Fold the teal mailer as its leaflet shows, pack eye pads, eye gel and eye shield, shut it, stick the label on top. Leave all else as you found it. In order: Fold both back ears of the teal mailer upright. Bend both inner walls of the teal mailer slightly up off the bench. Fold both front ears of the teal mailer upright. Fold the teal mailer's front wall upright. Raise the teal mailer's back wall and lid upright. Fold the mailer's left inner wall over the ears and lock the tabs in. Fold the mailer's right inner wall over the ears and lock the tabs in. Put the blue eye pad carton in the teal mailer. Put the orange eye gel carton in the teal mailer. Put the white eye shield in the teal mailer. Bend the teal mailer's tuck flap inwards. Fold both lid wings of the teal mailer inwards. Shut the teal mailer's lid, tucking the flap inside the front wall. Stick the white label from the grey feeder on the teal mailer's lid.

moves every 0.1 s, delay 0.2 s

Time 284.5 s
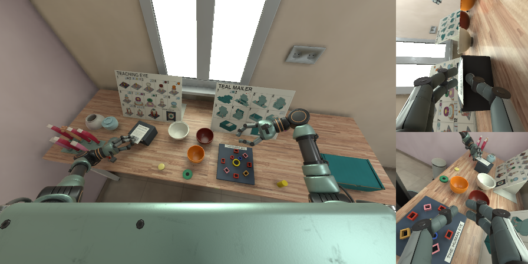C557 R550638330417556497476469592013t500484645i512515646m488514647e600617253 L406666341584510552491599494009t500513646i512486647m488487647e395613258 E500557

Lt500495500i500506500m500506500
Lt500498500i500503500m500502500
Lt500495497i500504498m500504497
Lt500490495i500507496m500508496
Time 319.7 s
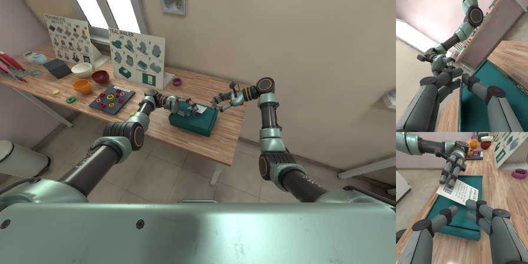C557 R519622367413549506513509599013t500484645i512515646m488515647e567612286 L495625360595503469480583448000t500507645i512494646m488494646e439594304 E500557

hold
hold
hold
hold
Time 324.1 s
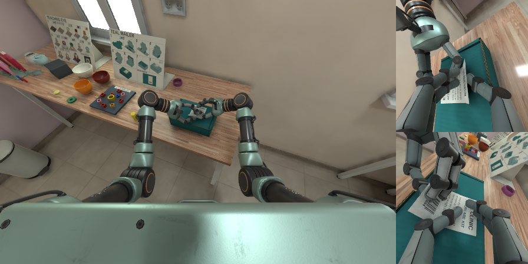C557 R502635372422554531511462592013t500492641i512515646m488530651e549620276 L495631359581557514466565432008t500514645i512489646m488489646e447621275 E500557

Rt500484506m500489496 L500500499501500500500
Rt500483507m500490497 L499500498
Rt500482507m500490497 L499500497501500499500t500499499
Rt500481507m500491497 L499500497t500498499
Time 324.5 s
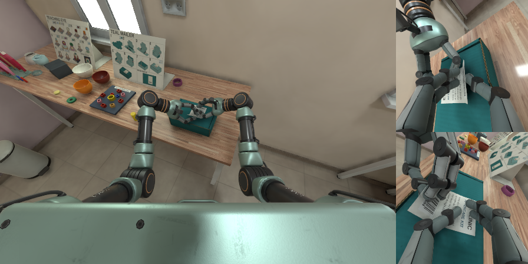C557 R502635372422553532511462592010t500490642i512515646m488520648e549620276 L494631359581557515466566433007t500513645i512489646m488489646e446621274 E500557

Rt500480507m500492498 L499499497
Rt500479507m500493498 L498498497
L498499496
Rt500478506 L498499496
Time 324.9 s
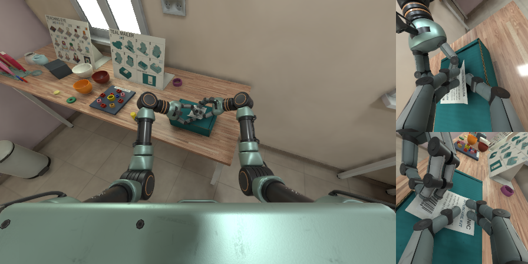C557 R502634372421553532511462592009t500489644i512515646m488515646e549620276 L494631357581556515466567433007t500513645i512489646m488489646e446622273 E500557

Rt500477506 L498498496
Rt500477506 L498498496t500498499
Rt500476506m500498499 L498499497t500500499m500499500
Lt500501500i500499500
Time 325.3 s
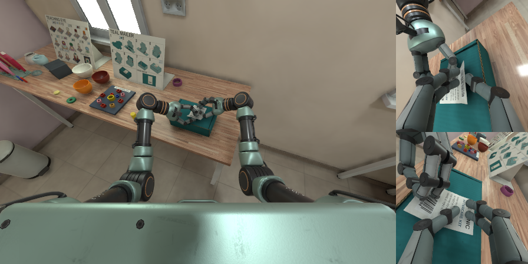C557 R502634372421553532511462592009t500488644i512515646m488512646e549620277 L494631356581556515466567433006t500512645i512489646m488489646e446623272 E500557

Rt500475506 Lt500502501
Rm500499500 Lt500502501m500499500
Rt500475506m500500501 Li500499501
Rt500474506
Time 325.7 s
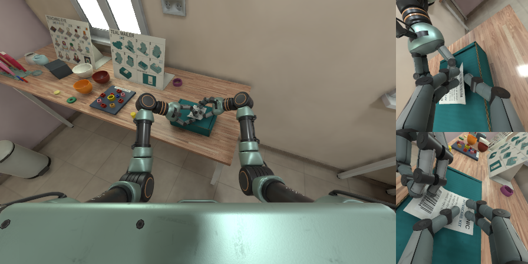C557 R502634372421553532511462592009t500487644i512515646m488512645e549620277 L493631356581556515466567433008t500513645i512488646m488488646e446623272 E500557

Rm500501500 L499501502
Rm500502501 L499502503
Rt500474506m500503501
Rm500503501 L500501502
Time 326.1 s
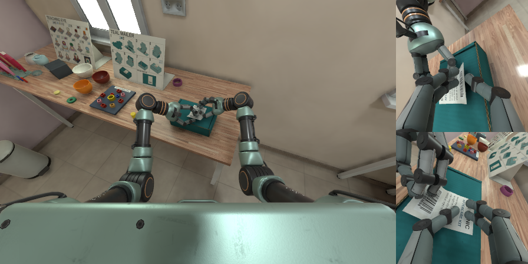C557 R502634373422553532512462592009t500487644i512515646m488512646e549620277 L493631356581556515466567433009t500514645i512487647m488487646e445623272 E500557

hold
Rt500473506
hold
L499500500501500500500
L499500499
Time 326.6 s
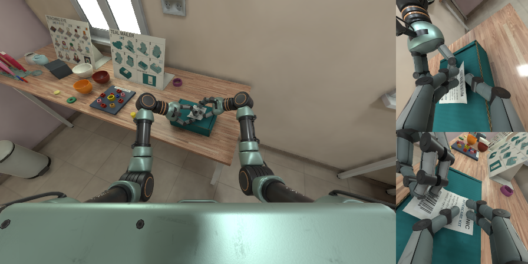C557 R502634373422553532511462592011t500487644i512515646m488515647e549620277 L493631356581556515466567433009t500514645i512487647m488487646e445623272 E500557

Rt500473506 L498501498501500499500
Rt500472506 L498501498
hold
L499500499
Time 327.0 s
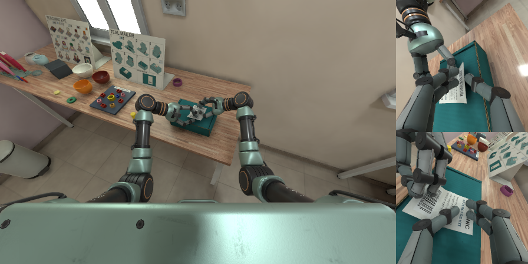C557 R502634373422553532512462592011t500487644i512515646m488515647e549620277 L493631355582555516467568435009t500514645i512487647m488487646e445623271 E500557

L499501498
L499501498
L498501498
Rt500472506 L498500498
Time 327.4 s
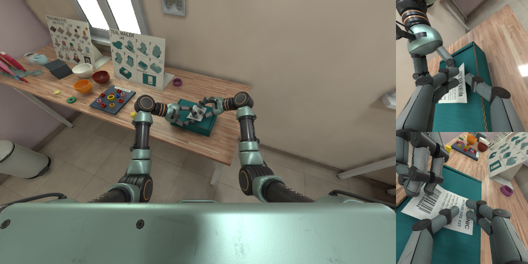C557 R502634373422553532512462592011t500487644i512515646m488515647e549620277 L492631354582555516467568435009t500514645i512487647m488487646e445624270 E500557

L499500499
hold
hold
L499494502499500500500t500502500i500498499m500498500
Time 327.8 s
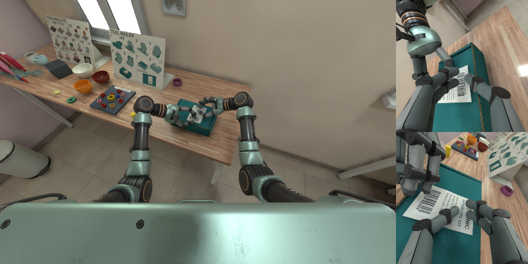C557 R502634373422553532512462592011t500487644i512515646m488515647e549620277 L492631353582555516467568435009t500514645i512487647m488487646e444624269 E500557

L498488503496498499500
L495490509486492498500t500502500i500498500
R500518497 L492498514477486496500
R499510498t500471506 L491504516474485496500
R500502497 L492508514477487497500
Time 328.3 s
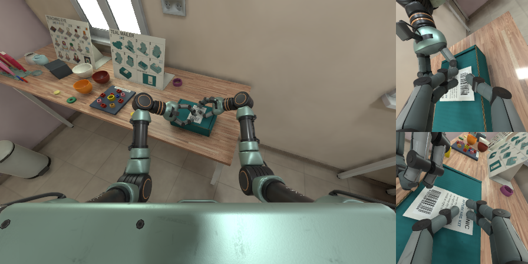C557 R502634373422553532512462592011t500486644i512515646m488515647e549620277 L491628355582556515474559423013t500516645i512485646m488486646e442622274 E500557

R502496495 L495511509486492498500
R505493490498499499500t500476504 L498512502495496499500
R510498487t500485502 L500511498
R513504486t500495500 L500509498
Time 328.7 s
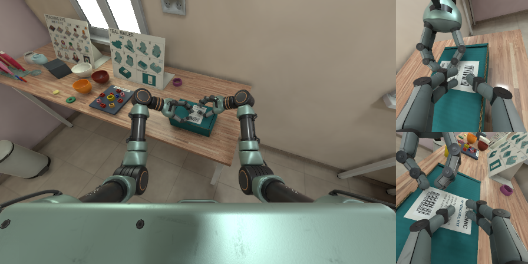C557 R503632371422555531511463592026t500471649i512515646m488515647e550620275 L488631359582556512489536407014t500516645i512485647m488485646e440621275 E500557

R511511490t500503500 L500510499500500500500
R506517495t500506499 L500514500
R503522499t500507499 L500516501
R503525502t500506499 L499517502t500505502
